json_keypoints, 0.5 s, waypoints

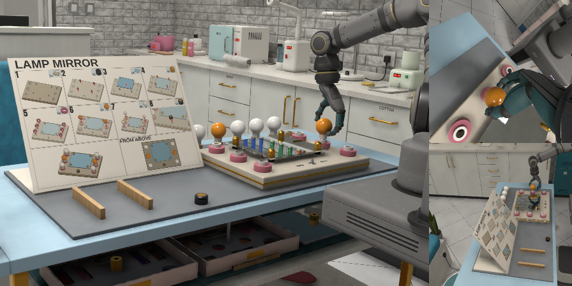R 457 -99 943, 45 0 -89, -89 0 -45, 48, tips 13 9 105, 20 70 105, 5 69 105. Base. Camera -549 951 1234, 80 -55 -24, -56 -83 4
{"arm": {"points": [402.7, -98.5, 1049.7, 487.7, -98.6, 958.3, 426.8, -98.8, 927.2], "thumb": [12.9, 8.6, 104.8], "index": [20.1, 69.6, 105.3], "middle": [5.4, 69.5, 105.4]}, "base": [0.0, 0.0, 0.000]}

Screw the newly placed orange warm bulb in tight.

{"arm": {"points": [402.8, -95.9, 1049.6, 481.8, -99.8, 955.2, 432.8, -97.6, 930.2], "thumb": [13.0, 13.3, 104.8], "index": [20.1, 61.5, 105.4], "middle": [5.4, 61.3, 105.5]}, "base": [0.2, -0.2, 0.000]}
